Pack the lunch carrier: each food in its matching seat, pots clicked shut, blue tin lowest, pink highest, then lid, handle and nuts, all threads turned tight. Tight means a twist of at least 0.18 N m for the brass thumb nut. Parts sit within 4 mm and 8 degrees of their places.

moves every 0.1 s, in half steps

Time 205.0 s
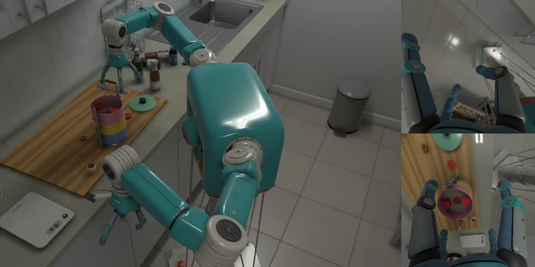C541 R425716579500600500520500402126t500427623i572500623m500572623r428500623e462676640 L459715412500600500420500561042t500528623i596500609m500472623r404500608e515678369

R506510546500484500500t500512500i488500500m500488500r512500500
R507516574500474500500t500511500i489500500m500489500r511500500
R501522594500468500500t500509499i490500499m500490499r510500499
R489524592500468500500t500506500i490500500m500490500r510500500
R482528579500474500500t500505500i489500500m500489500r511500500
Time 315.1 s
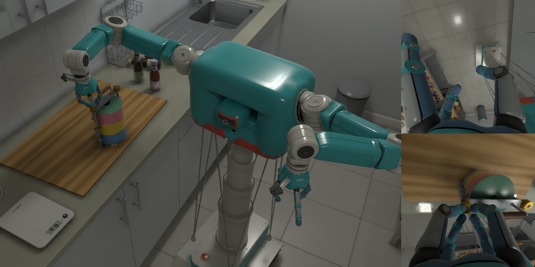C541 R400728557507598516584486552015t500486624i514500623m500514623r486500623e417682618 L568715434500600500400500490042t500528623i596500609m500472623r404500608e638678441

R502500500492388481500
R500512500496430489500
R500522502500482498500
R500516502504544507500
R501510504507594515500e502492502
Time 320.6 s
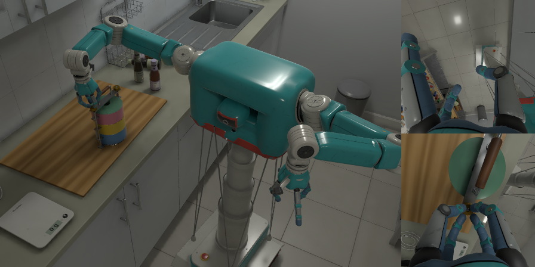C541 R400728557507599516572506430014t500486623i514500623m500514623r486500623e417682618 L567715434500600500400500490042t500528623i596500609m500472623r404500608e638678441

R502498500494390481500e500498498
R502496502496430489500
R500496502497474496500
hold
R500498502500500500500
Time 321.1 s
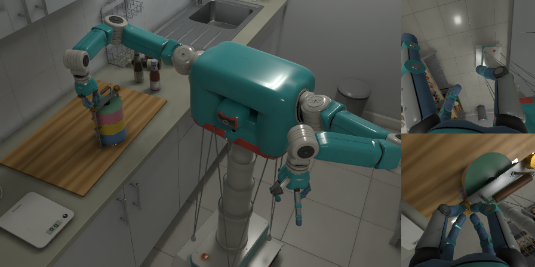C541 R400728557507599516597497476014t500486623i514500623m500514623r486500623e417681618 L568715434500600500400500490042t500528623i596500609m500472623r404500608e638678441

R500498500500492498500
R502498500498452492500
R502498502495408485500
R500498502492386481500
R500496502492380479500
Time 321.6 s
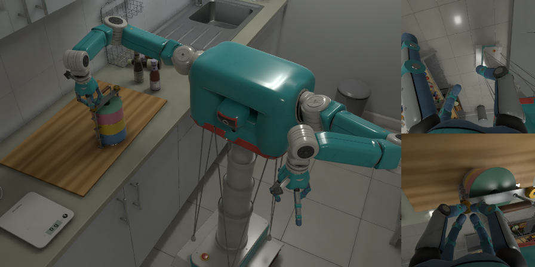C541 R400729556507598516594488532014t500486623i514500623m500514623r486500623e417682618 L568715434500600500400500490042t500528623i596500609m500472623r404500608e638678441

R500496502492380479500
R500500502492388481500
R500512502496430489500
R502524502500480498500
R502518500502544508500
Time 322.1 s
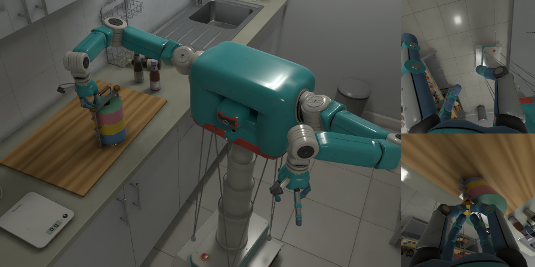C541 R400730557507598516545483588014t500487623i514500623m500514623r486500623e417684618 L568715434500600500400500490042t500528623i596500609m500472623r404500608e638678441

R503510504507594515500
R501508506508618519500t500497502e502492502
R501508506510622518500t500496502i499500500
R501508506510622518500t500496503
R499510506510622518500t500496502m500501500
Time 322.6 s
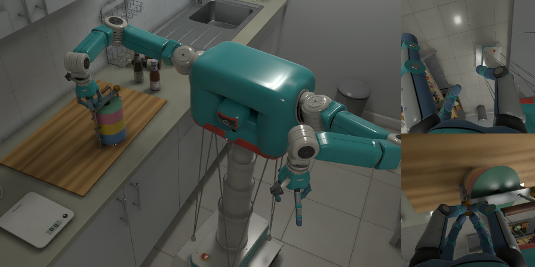C541 R400731556506599515599492509012t500487622i514500623m500513623r486500623e417682618 L568716433500600500400500490042t500528623i596500609m500472623r404500608e638678441

R499510506508622519500t500496502m500502501
R499510506508622519500t500496502
R499508506510622518500m500503502
R497508505510624520500m500504502
R497510507510624520500t500501500m500504503r502500499
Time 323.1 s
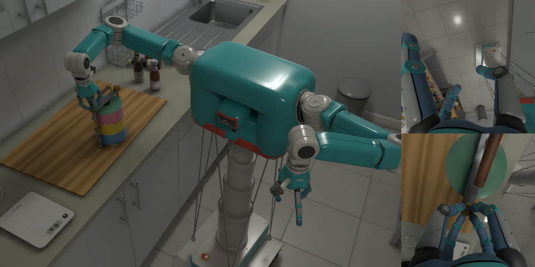C541 R400731556507599515552510415015t500483625i514500623m500512621r485500624e417682618 L568716433500600500400500490042t500528623i596500609m500472623r404500608e638678441

R499510506510622518500t500502499m500505503
R500510508510622518500m500506504
R500510508510624520500r503500499e502492502
R500510508510622520500
R502510508510622518500m500507505
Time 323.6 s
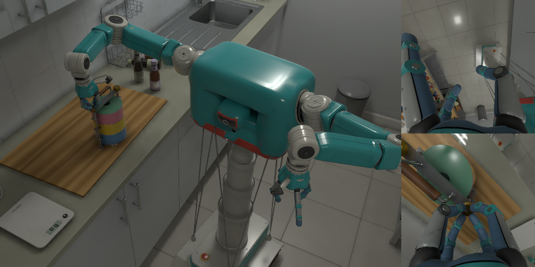C541 R400731556506599515446516417013t500485624i514500623m500512621r485500624e417681618 L568716433500600500400500490042t500528623i596500609m500472623r404500608e638678441

R502510508510622516500r504500499
R502510508510624516500m500508505r502500500
R502510508510622518500r499500500
R502510508510622518500
R503510505510622518500
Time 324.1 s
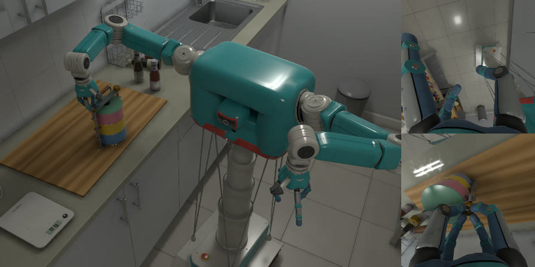C541 R400731556506599515401504513015t500485624i514500623m500513623r487500623e417681618 L568715433500600500400500490042t500528623i596500609m500472623r404500608e638678441

R503510505508622517500m500507504
R501510506508622519500
R501510506508624519500
R503508505508622519500m500505502
R503504505508614517500m500499499e502492502
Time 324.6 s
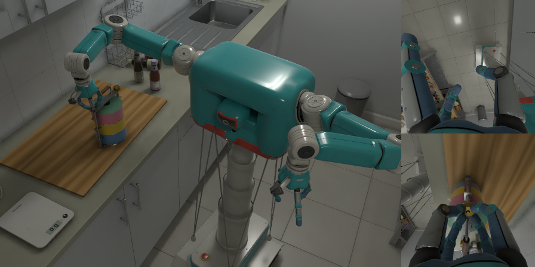C541 R400731556506599515468487594020t500486623i515500623m500520627r486500622e417681618 L568715433500600500400500490042t500528623i596500609m500472623r404500608e638678441

R501494506506574509500m500495497
R501482506502522502500r499500501
R501482504499458494500
R502490502495408485500m500498499
R502496500492386481500
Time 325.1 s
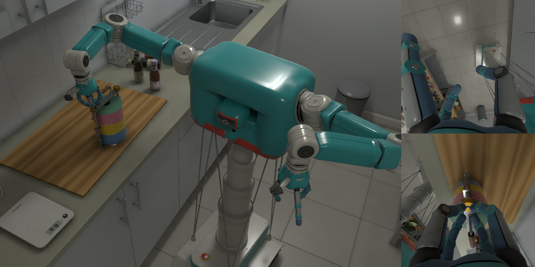C541 R400729557507598516465487593016t500486623i514500623m500515624r485500623e417679617 L568715434500600500400500490042t500528623i596500609m500472623r404500608e638678441

R500498500492382479500
R500498502492380479500
R500498502492388481500
R500498502496430489500
hold
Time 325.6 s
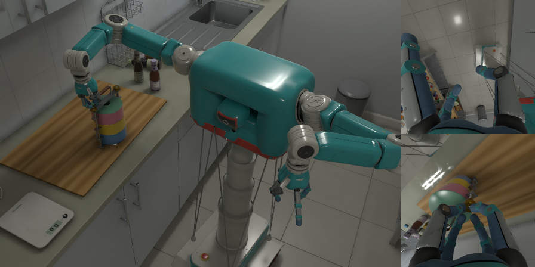C541 R400729557507598516403503525015t500485623i514500623m500514623r485500623e417680618 L568715434500600500400500490042t500528623i596500609m500472623r404500608e638678441

R500498500500496500500
hold
R502496502500492498500
R502496502496452493500
R500498502493408485500
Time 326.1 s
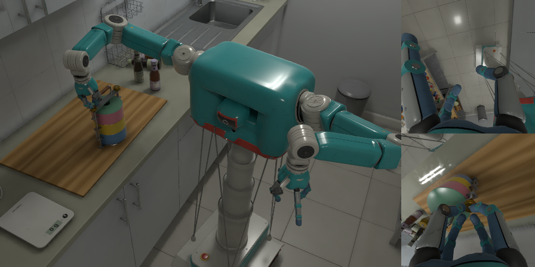C541 R400729557507598516401506509015t500485623i514500623m500514623r485500623e417681618 L568715434500600500400500490042t500528623i596500609m500472623r404500608e638678441

R500498500492384481500
R500498500492380479500e500498498
R500498500492382479500
R500498502492380481500
R502498502494380481500
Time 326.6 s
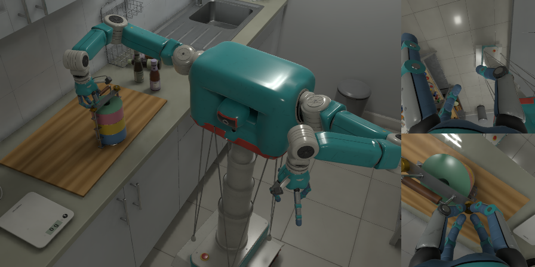C541 R400729556507599516448517416015t500485623i514500623m500514623r485500623e417681618 L568715434500600500400500490042t500528623i596500609m500472623r404500608e638678441

R502498502494380481500
R500498500492380479500
R500498502492380479500
R502496502492380479500
R502496502492380481500
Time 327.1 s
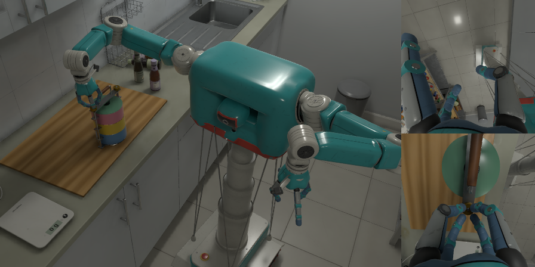C541 R400729556507598516544511411015t500485623i514500623m500514623r485500623e417682618 L567715434500600500400500490042t500528623i596500609m500472623r404500608e638678441

R500498502492380481500e500498498
R500498502492380481500
R500498502492382479500
R500498502494382481500
R500498500492380481500
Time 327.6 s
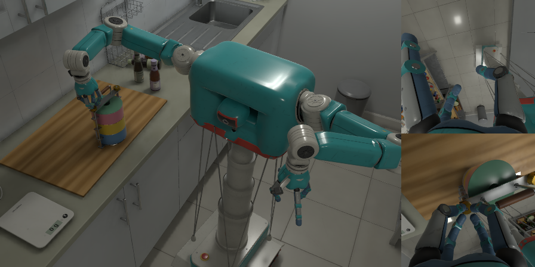C541 R400729557507598516599491511015t500485623i514500623m500514623r485500623e417683618 L568715434500600500400500490042t500528623i596500609m500472623r404500608e638678441

R502498500492380479500
R502498502492378479500
R500500502492388481500e500500500
R500512502496430489500
R500522500500482498500
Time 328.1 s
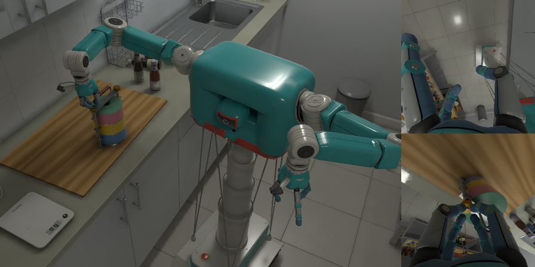C541 R400730556507598516546483587015t500485623i514500623m500514623r485500623e417683618 L568715434500600500400500490042t500528623i596500609m500472623r404500608e638678441

R500518502504544507500
R503510504507594515500t500499501
R501510506508616519500t500498501
R501510504508622519500t500498501
R501510504510622518500
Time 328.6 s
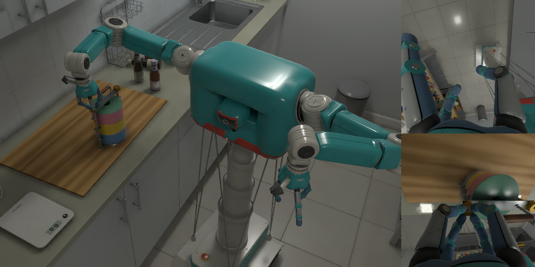C541 R400731556506599515595489531014t500487623i514500623m500514623r486500623e417683618 L568716433500600500400500490042t500528623i596500609m500472623r404500608e638678441

R499508506510622518500r500500501e502494500
R499508506510622518500t500499501
R499508506510622518500r499500501
R502508508510624518500t500499501r499500502
R502508508510624520500r498500502
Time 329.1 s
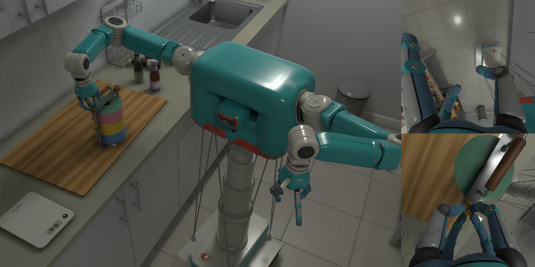C541 R400731556507599515570506429015t500486623i514500623m500514623r487500622e417682618 L568715433500600500400500490042t500528623i596500609m500472623r404500608e638678441

R502508508510622518500
R502508508510622518500t500501500
R502508508510622518500t500501499
R503508505510624518500
R503508505508624519500i501500501
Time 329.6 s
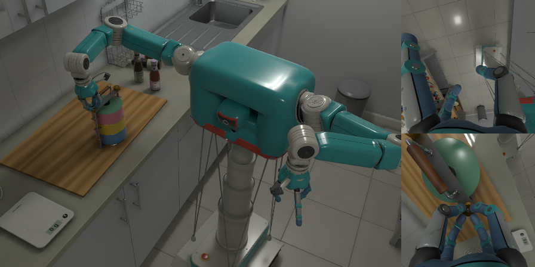C541 R400731556506599516478517404015t500486623i513500622m500514623r485500624e417682617 L568715433500600500400500490042t500528623i596500609m500472623r404500608e638678441

R503508505508622519500e502492502
R501508506510622518500
R501508506510622518500r501500500
R501508506510624520500
R501508506508614519500
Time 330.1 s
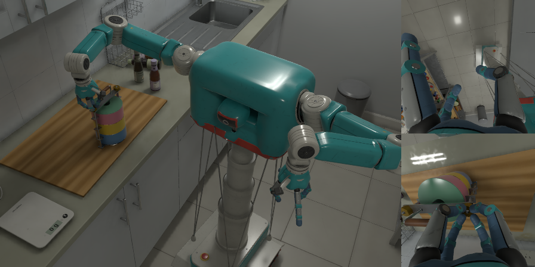C541 R400731556506599516401508491016t500486623i513500622m500515623r485500624e417681617 L568716433500600500400500490042t500528623i596500609m500472623r404500608e638678441

R501506506506574511500i502500502r501500499
Ri503500502
hold
Ri503500502m500498499
R501506506502510502500
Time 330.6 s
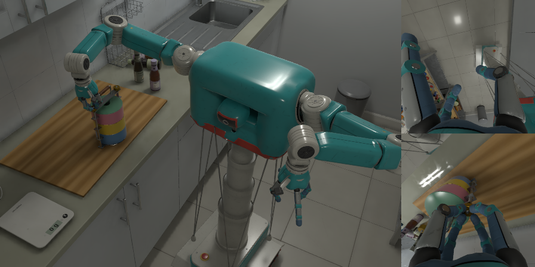C541 R400731556507599516403503522016t500486623i513500622m500515623r486500623e417681617 L568715433500600500400500490042t500528623i596500609m500472623r404500608e638678441

R501506506504550507500i504500503
R501506506507594515500
R501506506508618519500m500498500
R501506506508622519500
R503506504508622519500
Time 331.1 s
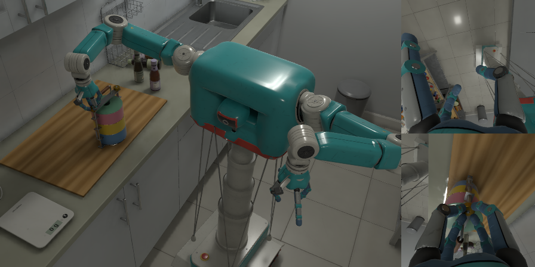C541 R400731556506599515447490584015t500486623i517500625m500514623r487500622e417681618 L568715434500600500400500490042t500528623i596500609m500472623r404500608e638678441

R501504504508614517500i499500499
R501492504506574511500i498500499r498500502e502490500
R500482502503522504500i497500498
R500482502499458494500i497500498m500501500
R502490502493408485500
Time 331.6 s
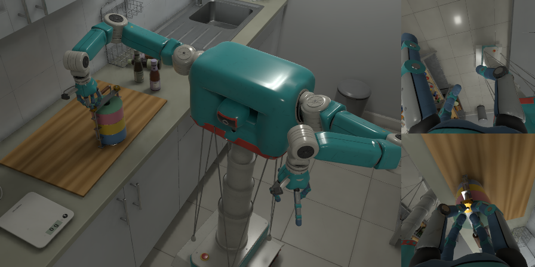C541 R400729556507598516493484599014t500486623i516500624m500513623r485500624e417679617 L567715433500600500400500490042t500528623i596500609m500472623r404500608e638678441

R502496502492386481500r501500499
R500498502492382481500
R500498500492380479500
R500498500494380479500
R500498502494380481500
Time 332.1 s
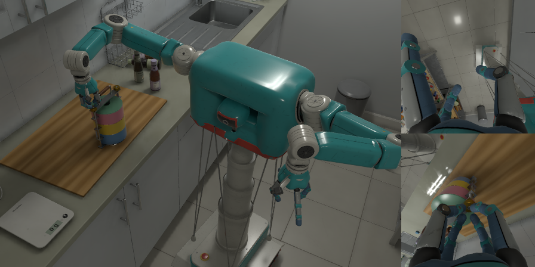C541 R400729556507598516405502533015t500486623i514500623m500514623r486500623e417680617 L568715434500600500400500490042t500528623i596500609m500472623r404500608e638678441

R500498502492380481500
R502496502492380479500
R502498502492380479500
R500498500492380479500
R500498500492382481500e500498498
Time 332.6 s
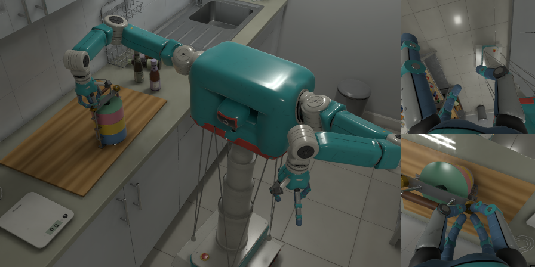C541 R400729557507598516430516430015t500486623i514500623m500514623r486500623e417682618 L568715434500600500400500490042t500528623i596500609m500472623r404500608e638678441

R500498500492380481500
R502496502492380481500
R502498502494380479500
R500498502494380479500
R500498500492380479500
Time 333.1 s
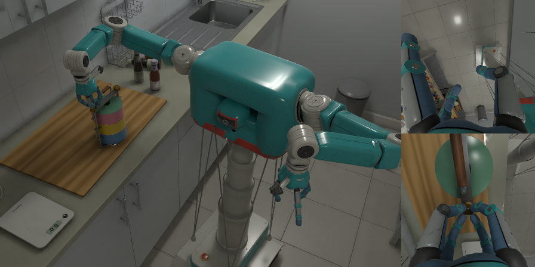C541 R400729556507598516523514404015t500486623i514500623m500514623r486500623e417682617 L568715434500600500400500490042t500528623i596500609m500472623r404500608e638678441

R500498502492380481500
R500498502492380481500
R500498502492380481500e500498498
R500498502492380481500
R502496502492380481500
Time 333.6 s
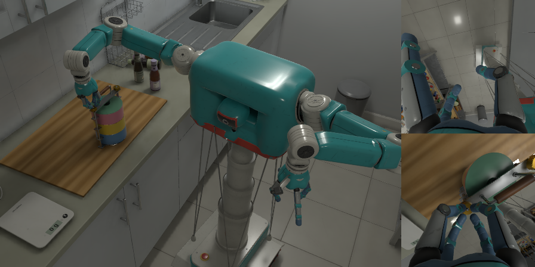C541 R400729556507599516597497478015t500486623i514500623m500514623r486500623e417682618 L567715434500600500400500490042t500528623i596500609m500472623r404500608e638678441

R502496502494380479500
R500498500494382479500
R500498500492380479500
R500500502492388481500
R502512502496428489500e503496504
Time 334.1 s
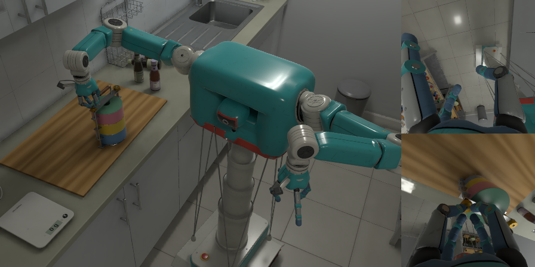C541 R400729557507598516554483582015t500486623i514500623m500514623r486500623e416684617 L567715434500600500400500490042t500528623i596500609m500472623r404500608e638678441

R502522502498482498500e503496504
R500516500502544508500
R501510504507594515500
R501508506508618519500t500497502
R501508506508622519500i499500500r499500501
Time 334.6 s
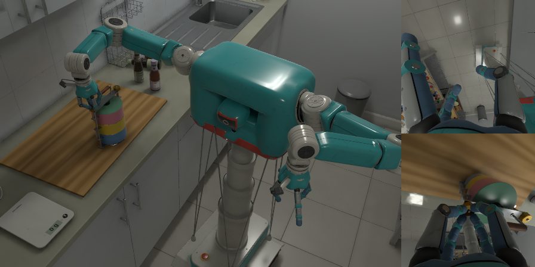C541 R400731556506599515585487551013t500488622i515500623m500514623r487500623e417683618 L568715433500600500400500490042t500528623i596500609m500472623r404500608e638678441

R501508506510622518500t500497502
R501508506510622518500t500497502
R501508506510622518500
R501508506508614517500t500497502r498500501
R501508506506574511500t500497502
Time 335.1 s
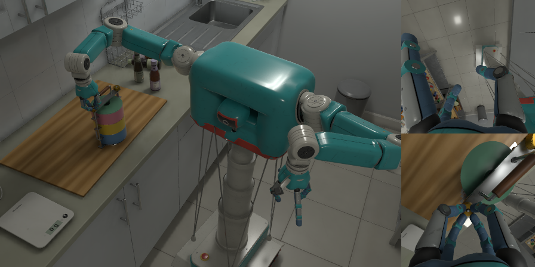C541 R400731556506599515585503448014t500486623i514500623m500513623r487500623e417683618 L568716433500600500400500490042t500528623i596500609m500472623r404500608e638678441

R499508506505530503500
R499508506r498500501
Rt500499501
R499508506502510502500m500502501
R499508506504550507500
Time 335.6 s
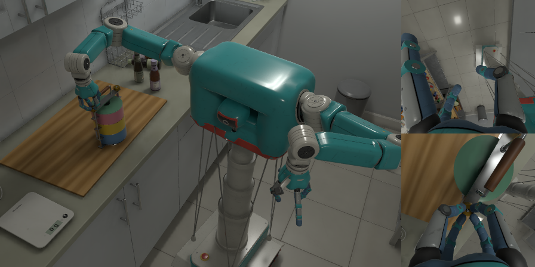C541 R400731556506599515577505436014t500486624i514500623m500513623r486500623e417683618 L568715433500600500400500490042t500528623i596500609m500472623r404500608e638678441

R499508506507594515500t500499500r498500502
R499508506510618518500e503492504
R499508506510622518500m500502502
R501508506508622519500t500501499m500503502r499500501
R501508506508624519500
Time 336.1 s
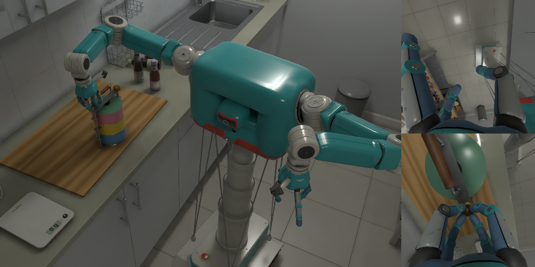C541 R400731556506599515500515401015t500485624i514500623m500513622r485500624e417682618 L568716433500600500400500490042t500528623i596500609m500472623r404500608e638678441

R502508508510624518500r501500500
R502508508510622518500m500504503
R502508508510622518500r502500499
R502508508510622518500
R501508506510624518500
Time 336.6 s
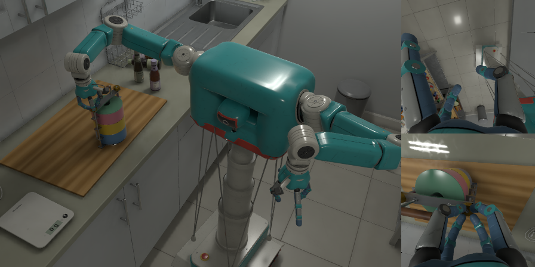C541 R400731556506599515406511469015t500486623i513500623m500514623r485500624e417682618 L568715433500600500400500490042t500528623i596500609m500472623r404500608e638678441

R503508505510624518500r502500499
R504508507508622519500i501500501
R504508507508622519500
R504508507508622519500i502500501
R503508505510622516500e500496498
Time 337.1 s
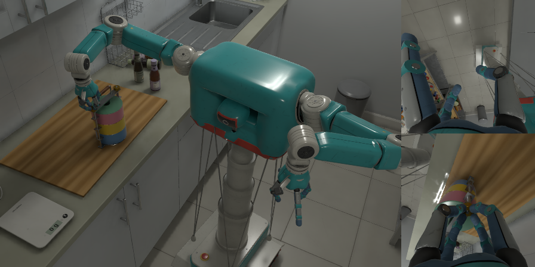C541 R400731556506599515422495563016t500486623i513500622m500515624r486500623e417681618 L568715433500600500400500490042t500528623i596500609m500472623r404500608e638678441

R503508505510622516500i502500501r499500500e502490502
R503504504508616517500m500499499e500498500
R503494504506574511500i501500501m500498498
R501482504503522504500r498500501
R500482502497458495500i499500500
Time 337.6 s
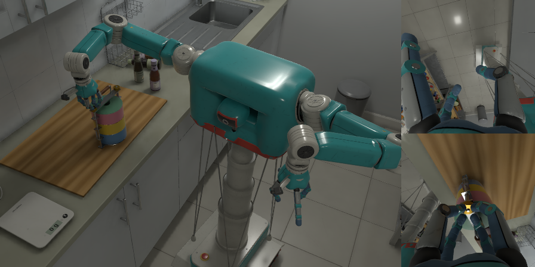C541 R400731556507598516498484599015t500486623i516500624m500515623r486500623e417680618 L567715434500600500400500490042t500528623i596500609m500472623r404500608e638678441

R500490500493410485500
R500496502494388481500
R500498502494384481500
R500498502492382481500
R502498502492382479500
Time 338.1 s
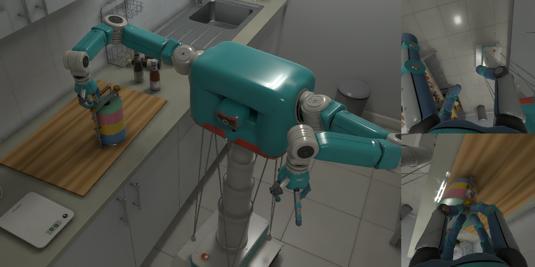C541 R400729557507598516416497554015t500486623i515500623m500514623r486500623e417681618 L567715434500600500400500490042t500528623i596500609m500472623r404500608e638678441

R502498500492384479500e502494502
R500498500492384481500
R500496500492382481500
R500500502494390481500
R500512502496432489500
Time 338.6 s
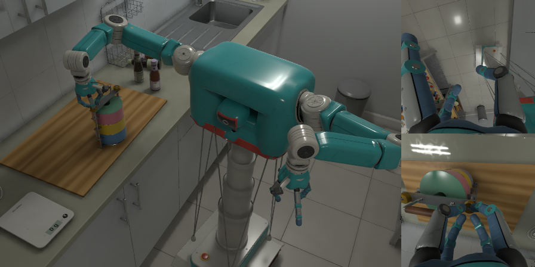C541 R400729556507598516413514453015t500486623i515500623m500514623r486500623e417681617 L568715434500600500400500490042t500528623i596500609m500472623r404500608e638678441

R500522502498482498500
R502518502504542507500
R503512504507592513500i499500500
R501512504508614517500m500501502
R502510508510620518500
